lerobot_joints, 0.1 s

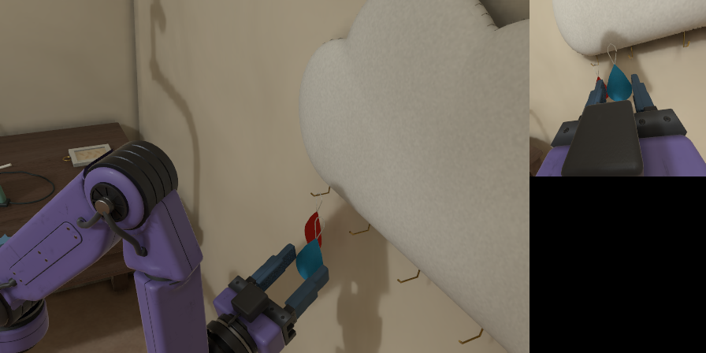R joints 58 -9 38 136 -67 -107 7, 429 -240 392, 89 31 33, 34 -94 -1, 47. Camera 106 -676 847, 43 75 -51, 89 -45 8
{"j1.pos": 58.3, "j2.pos": -8.9, "j3.pos": 37.7, "j4.pos": 135.9, "j5.pos": -66.9, "j6.pos": -106.9, "j7.pos": 7.0, "grip.pos": 50}

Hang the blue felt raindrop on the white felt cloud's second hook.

{"j1.pos": 58.4, "j2.pos": -8.5, "j3.pos": 38.0, "j4.pos": 135.3, "j5.pos": -66.2, "j6.pos": -107.2, "j7.pos": 7.2, "grip.pos": 47}
